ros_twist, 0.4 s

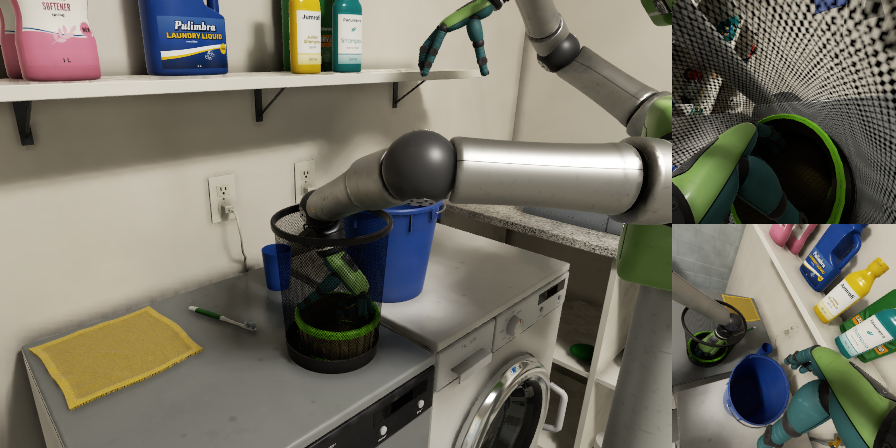R 462 0 519, 0 0 -100, 89 45 0, 96, tips 15 -12 123, 21 106 124, 4 106 125, -13 107 122, -28 104 102. L 549 301 61, 23 20 -95, 91 29 29, 96, tips 17 27 117, 21 -92 125, 4 -88 126, -11 -44 112, -20 -39 94. Camera 102 969 544, 52 -78 -33, -83 -56 0

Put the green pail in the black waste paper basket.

right_twist: {linear: {x: 0.000, y: 0.000, z: 0.000}, angular: {x: 0.00, y: 0.00, z: 0.00}}
right_gripper: {position: 0.096}
right_thumb: {thumb_x: 0.000, thumb_y: 0.000, thumb_z: 0.000}
right_index: {index_x: 0.000, index_y: 0.000, index_z: 0.000}
right_middle: {middle_x: 0.000, middle_y: 0.000, middle_z: 0.000}
right_ring: {ring_x: 0.000, ring_y: 0.000, ring_z: 0.000}
right_little: {little_x: 0.000, little_y: 0.000, little_z: 0.000}
left_twist: {linear: {x: 0.001, y: 0.000, z: -0.027}, angular: {x: 0.00, y: 0.00, z: 0.00}}
left_gripper: {position: 0.096}
left_thumb: {thumb_x: -0.002, thumb_y: 0.006, thumb_z: -0.006}
left_index: {index_x: 0.000, index_y: 0.000, index_z: 0.000}
left_middle: {middle_x: -0.002, middle_y: -0.018, middle_z: -0.003}
left_ring: {ring_x: 0.000, ring_y: 0.000, ring_z: 0.000}
left_little: {little_x: 0.000, little_y: 0.000, little_z: 0.000}
